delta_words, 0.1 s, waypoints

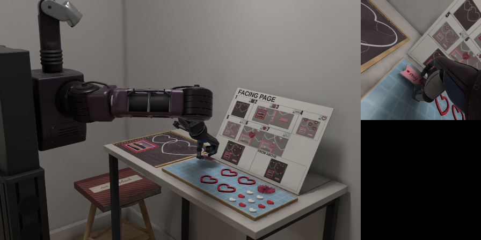R 103 529 1344, 0 100 0, 78 0 63, 14, tips 14 21 91, 14 57 92, 5 38 54, -8 35 48, -18 34 44. Base. Camera 564, 0 27 96, 100 -1 0

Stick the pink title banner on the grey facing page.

R left 35 up 5 away 15 tipaway 0 close 14t500504499i501496498m500500500r500500500l500500500 B500500500
